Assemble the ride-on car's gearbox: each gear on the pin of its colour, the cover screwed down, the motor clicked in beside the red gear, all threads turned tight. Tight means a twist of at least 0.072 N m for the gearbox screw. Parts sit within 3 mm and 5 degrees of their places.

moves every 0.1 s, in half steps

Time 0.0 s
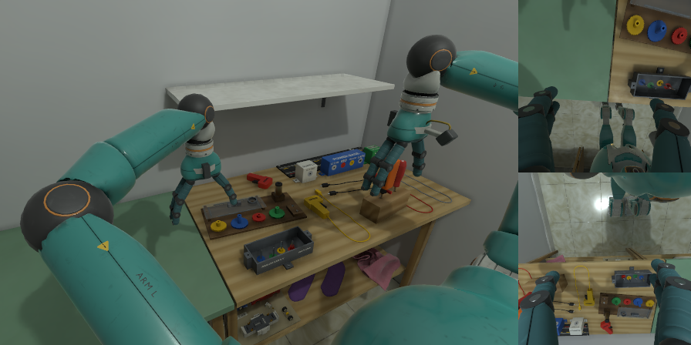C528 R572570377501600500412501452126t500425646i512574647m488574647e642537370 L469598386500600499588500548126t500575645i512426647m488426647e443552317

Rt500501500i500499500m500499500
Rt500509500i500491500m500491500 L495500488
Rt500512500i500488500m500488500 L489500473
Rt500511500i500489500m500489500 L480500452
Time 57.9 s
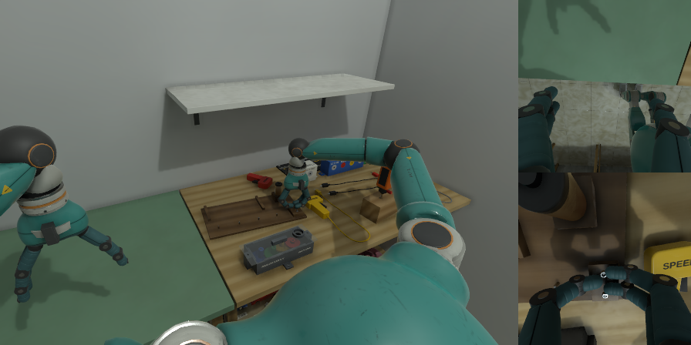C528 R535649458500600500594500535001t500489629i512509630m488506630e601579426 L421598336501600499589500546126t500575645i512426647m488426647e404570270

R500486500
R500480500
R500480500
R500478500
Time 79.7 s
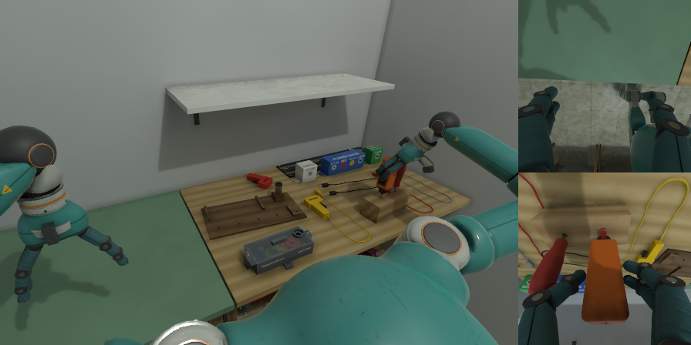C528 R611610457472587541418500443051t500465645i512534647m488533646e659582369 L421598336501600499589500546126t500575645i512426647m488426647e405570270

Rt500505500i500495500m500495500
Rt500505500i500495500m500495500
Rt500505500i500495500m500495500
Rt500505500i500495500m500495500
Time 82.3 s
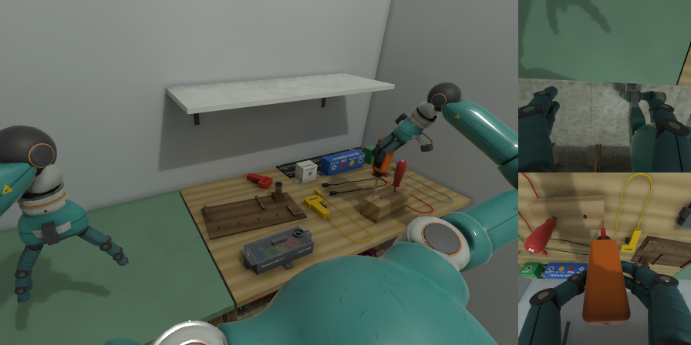C528 R600590450472587541418501443035t500474645i512527646m488527646e656578376 L421598336500600499589500546126t500575645i512426647m488426647e404571270

R415502452e492498521
R413502450500502502500
R413502450
R413502450
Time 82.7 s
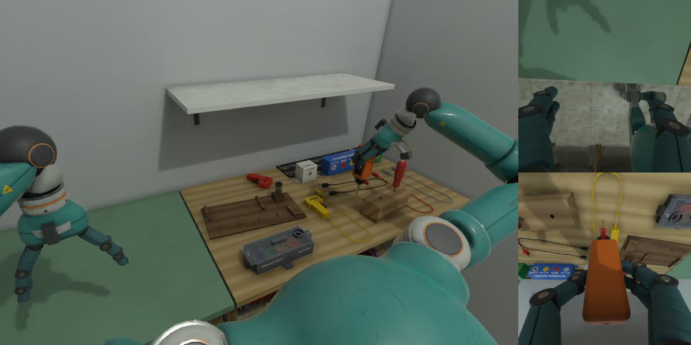C528 R581591440472586542417500444035t500474645i512527646m488527646e653576381 L421598336500600499589500546126t500575645i512426647m488426647e405570270

R413502450
R413502452
R413502452
R413502450
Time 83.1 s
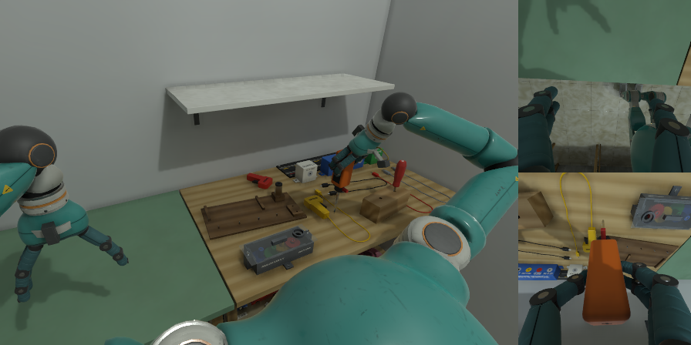C528 R560592427472586542417500444035t500474645i512527646m488527646e646570392 L421598336500600499589500546126t500575645i512426647m488426647e405570270

R413500450
R417500453e435466558
R428502458498502502500e434466548
R449508471e451478533
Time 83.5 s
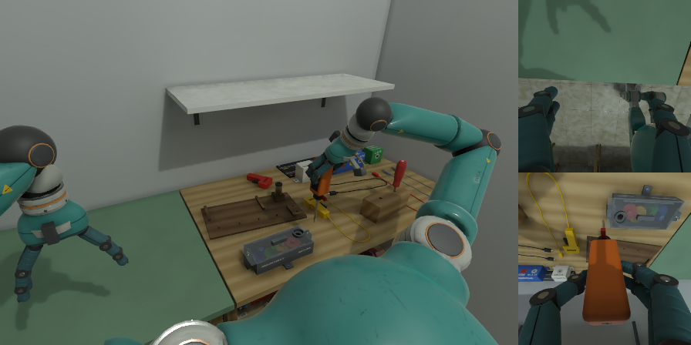C528 R543592418472586542417499445035t500474645i512527646m488527646e632563404 L421598336500600499589500546126t500575645i512426647m488426647e405570270

R468514483e470488519
R487508493
R496500496
hold
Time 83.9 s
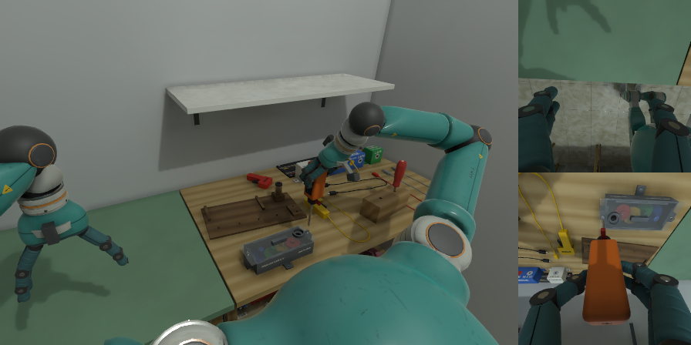C528 R540594416472586542416499445035t500474645i512527646m488527646e628562407 L421598336501600499589500546126t500575645i512426647m488426647e405570270

hold
R502504500
R502510498
R500512498
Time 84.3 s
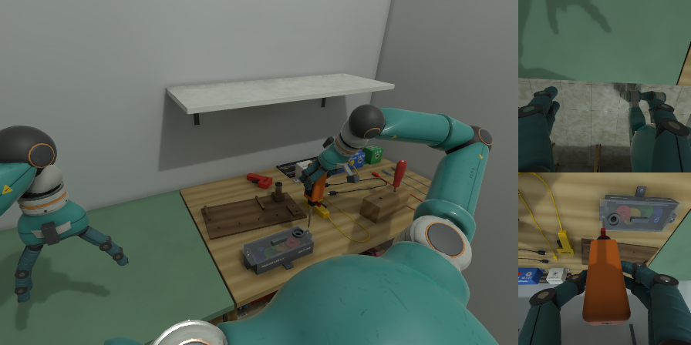C528 R540596416471586541417499445035t500474645i512527646m488527646e628562407 L421598336501600499589500546126t500575645i512426647m488426647e405570270

R500510500
hold
hold
hold
R500502500
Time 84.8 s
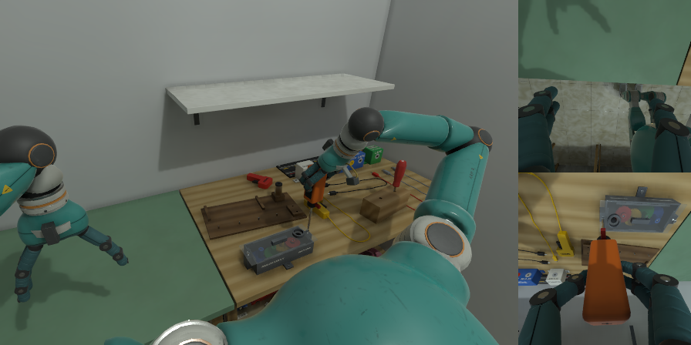C528 R540597416472586541417499445035t500474645i512527646m488527646e628563407 L421598336501600499589500546126t500575645i512426647m488426647e405570270

R500506500
R500508500
R500508498
R500508498
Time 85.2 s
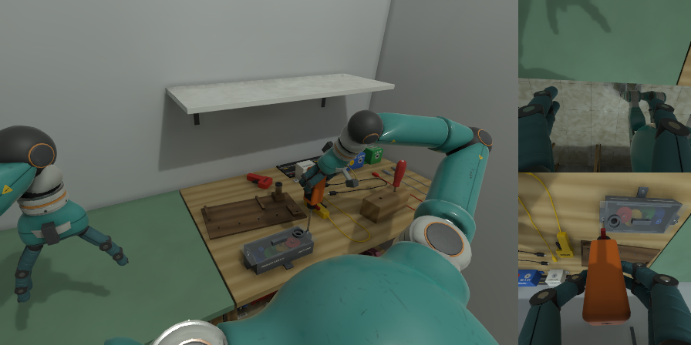C528 R540599416471586542417499445035t500474644i512527646m488527646e628563407 L421598336501600499589500546126t500575645i512426647m488426647e405570270

R500510500t500534484i500470488
R500514500500500498500
R500516500
hold
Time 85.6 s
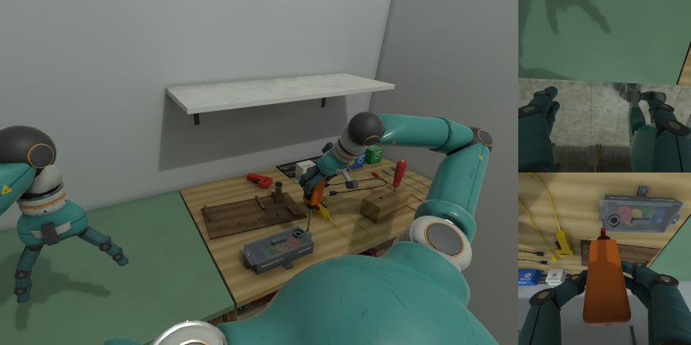C528 R540599416471586543417499445035t500474644i512527646m488527646e628563407 L421598336501600499589500546126t500575645i512426647m488426647e405570270

hold
hold
hold
hold
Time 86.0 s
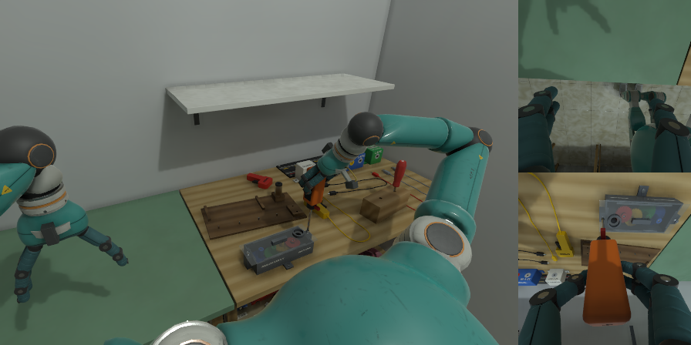C528 R540599416471586543417499445035t500474644i512527646m488527646e628563407 L421598336501600499589500546126t500575645i512426647m488426647e405570270

hold
hold
hold
hold
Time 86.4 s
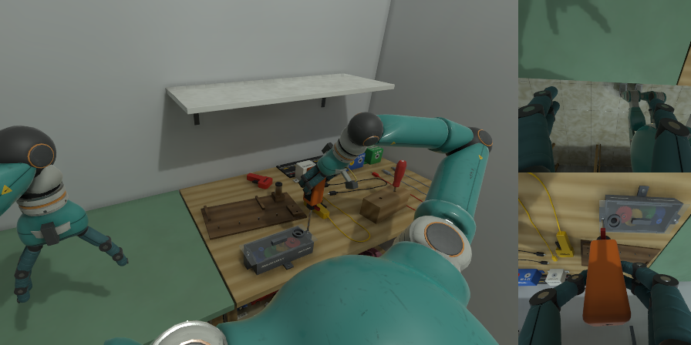C528 R540599416471586542417499445035t500474644i512527646m488527646e628563407 L421598336501600499589500546126t500575645i512426647m488426647e405570270

hold
hold
hold
hold
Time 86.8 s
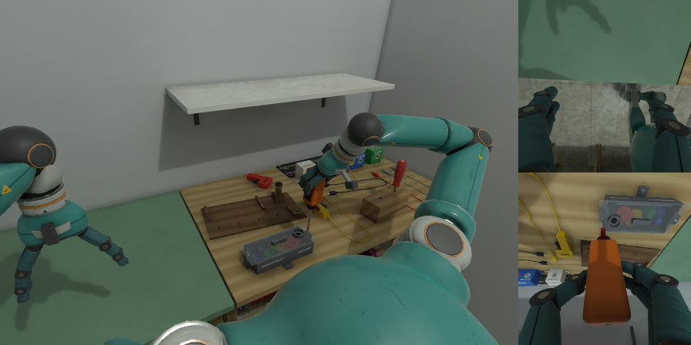C528 R540599416471586542417499445035t500474644i512527646m488527646e628563407 L421598336501600499589500546126t500575645i512426647m488426647e405570270

R502514500
hold
hold
hold
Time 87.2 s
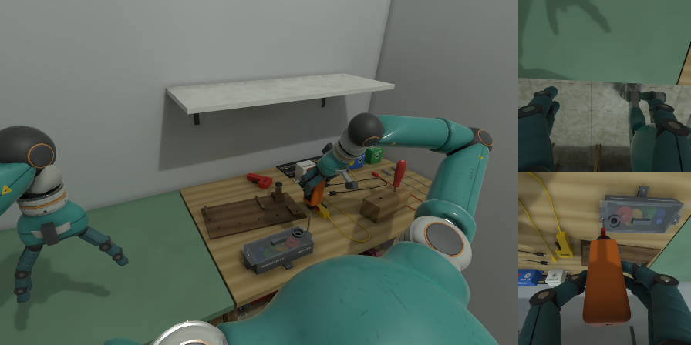C528 R540599416471586542417499445035t500474644i512527646m488527646e628563407 L421598336501600499589500546126t500575645i512426647m488426647e405570270

hold
hold
hold
hold
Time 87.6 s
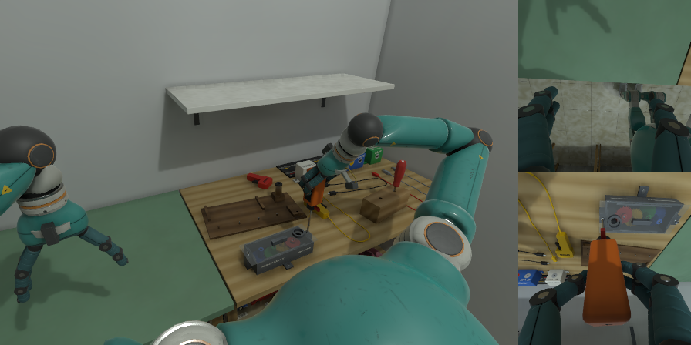C528 R540599416471586542417499445035t500474644i512527646m488527646e629563407 L421598336501600499589500546126t500575645i512426647m488426647e405570270

Rt500533485m500470488
R500512502
hold
hold
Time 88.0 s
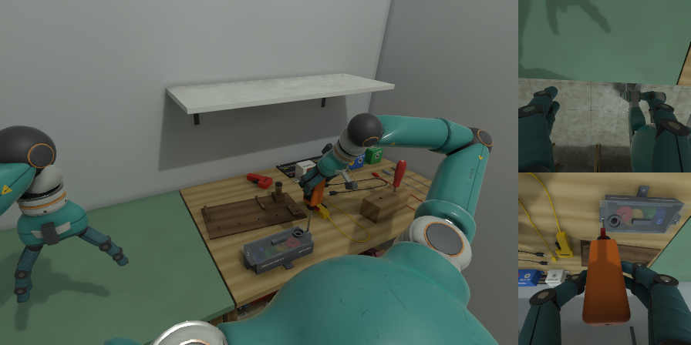C528 R540600416471586542417499445035t500474644i512527646m488526646e628563407 L421598336501600499589500546126t500575645i512426647m488426647e405570270

R502512500
hold
hold
hold
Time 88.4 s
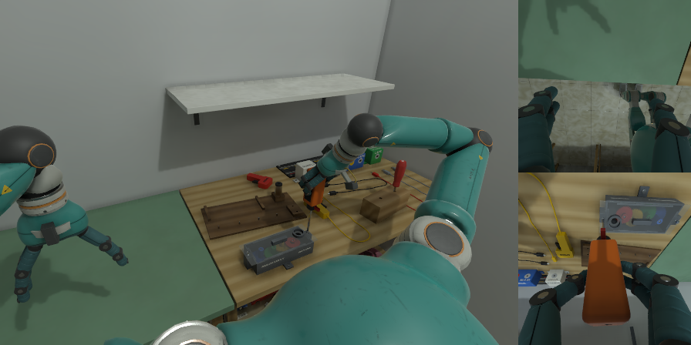C528 R540600416471586542417499445035t500474644i512527646m488526646e629563407 L421598336501600499589500546126t500575645i512426647m488426647e405570270

hold
hold
hold
hold
